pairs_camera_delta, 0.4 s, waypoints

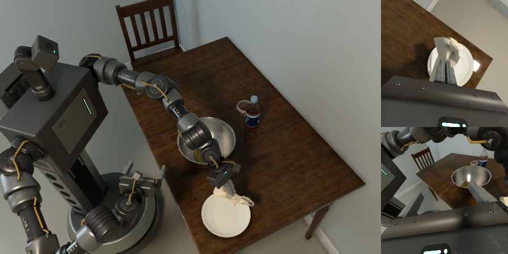R -154 142 1131, 20 -55 81, 98 10 -17, 110. L 160 248 1234, 43 79 44, -69 60 -41, 2. Camera 2016, -9 -63 -77

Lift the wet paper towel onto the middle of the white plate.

R: position x=+0 y=+0 z=+0 | L: position x=+3 y=+11 z=+8 rotation rx=-0.1 ry=+0.2 rz=+0.1 grip=-1
